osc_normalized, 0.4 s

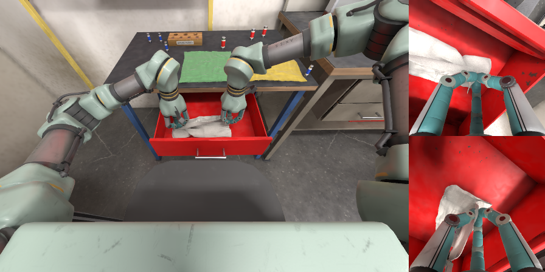R 491 -116 740, 6 0 -100, -100 -4 -6, 0, tips 0 -6 148, 8 6 149, -6 6 148. L 469 99 736, -1 0 -100, -83 55 1, 1, tips 0 8 144, 8 -2 143, -8 -6 145. Base. Head 0 55. Camera 98 -17 1188, 57 1 -82, 0 -100 -1

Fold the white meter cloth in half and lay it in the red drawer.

[0.110, 0.023, -0.085, 0.002, -0.081, 0.031, 0.77, 0.000, 0.000, 0.000, 0.000, 0.000, 0.000, 0.000, 0.000, 0.000, 0.089, 0.016, -0.080, 0.000, 0.000, 0.000, 1.00, 0.000, 0.000, 0.000, 0.000, 0.000, 0.000, 0.000, 0.000, 0.000, 0.000, 0.000, 0.000, 0.000, 0.000]
